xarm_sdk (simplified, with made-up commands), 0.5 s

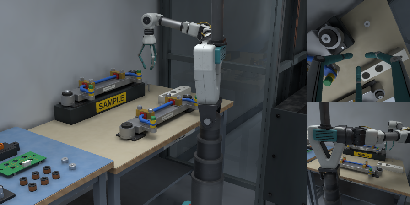R 502 -556 1010, -1 1 -100, -98 -18 1, 39, tips 0 -26 199, 23 13 199, -22 13 199. Base. Camera -359 1882 1648, 31 -90 -32, -95 -32 0
arm.set_servo_cartesian([501.9, -555.6, 1009.9, 179.3, 0.5, -79.8])
arm.set_gripper_position(191)
arm.move_thumb(0.0, -25.9, 199.2)
arm.move_index(22.8, 13.4, 199.3)
arm.move_middle(-22.5, 12.8, 199.3)
base.move(0.0, 0.0, 0.0)

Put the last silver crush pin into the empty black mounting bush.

arm.set_servo_cartesian([537.6, -650.6, 919.9, 179.6, -0.1, -79.8])
arm.set_gripper_position(189)
arm.move_index(22.3, 13.2, 199.2)
arm.move_middle(-22.6, 12.8, 199.3)
base.move(0.0, -0.1, 0.0)
